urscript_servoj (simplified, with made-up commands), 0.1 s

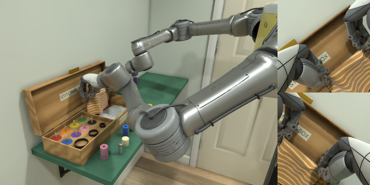R joints 73 39 -77 93 -164 62 -93, 751 -45 123, 43 5 -90, 90 8 44, 0, tips 18 45 133, 24 59 135, 6 59 135, -11 54 132. L joints 46 38 -57 96 6 -48 63, 765 92 127, 41 -15 -90, -86 27 -43, 0, tips 17 -42 135, 26 -54 135, 6 -54 136, -12 -51 132. Torso joints 741. Base. Camera 296 808 498, 29 -87 -39, -95 -32 3
right: servoj([1.2680, 0.6781, -1.3489, 1.6235, -2.8636, 1.0760, -1.6215])
right: rq_move(255)
right: set_thumb([0.018, 0.045, 0.133])
right: set_index([0.024, 0.059, 0.135])
right: set_middle([0.006, 0.059, 0.135])
right: set_ring([-0.011, 0.054, 0.132])
left: servoj([0.7967, 0.6573, -0.9972, 1.6758, 0.1113, -0.8296, 1.1041])
left: rq_move(255)
left: set_thumb([0.017, -0.042, 0.135])
left: set_index([0.026, -0.054, 0.135])
left: set_middle([0.006, -0.054, 0.136])
left: set_ring([-0.012, -0.051, 0.132])
set_torso([0.741])
set_base([0.000, 0.000, 0.0000])

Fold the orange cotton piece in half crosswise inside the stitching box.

right: servoj([1.2646, 0.6773, -1.3531, 1.6298, -2.8599, 1.0832, -1.6224])
right: set_thumb([0.019, 0.058, 0.128])
right: set_index([0.023, 0.051, 0.132])
right: set_middle([0.006, 0.056, 0.133])
left: servoj([0.7906, 0.6585, -1.0007, 1.6854, 0.1120, -0.8396, 1.1031])
left: set_thumb([0.020, -0.063, 0.128])
left: set_index([0.022, -0.043, 0.131])
left: set_middle([0.006, -0.047, 0.133])
left: set_ring([-0.012, -0.052, 0.132])
set_base([0.000, 0.000, -0.0002])
